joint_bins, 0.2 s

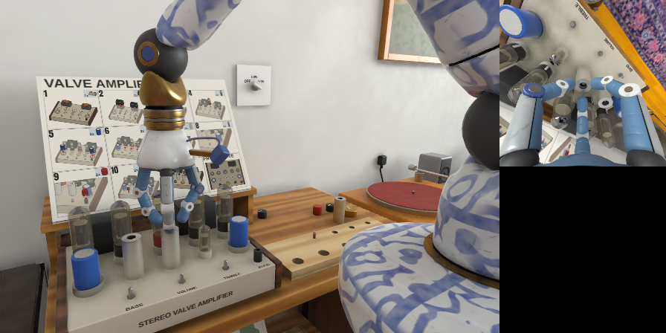R joints -49 28 -3 104 1 46 -57, 393 332 939, 1 0 -100, -22 97 0, 29, tips 0 -22 145, 20 11 145, -20 11 145. Torso joints 547. Base. Camera -84 456 1151, 84 -48 -25, -49 -87 1

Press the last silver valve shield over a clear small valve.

131 115 129 128 127 140 126 58 128 126 129 129 129 129 127 129 129 128 128 128 128
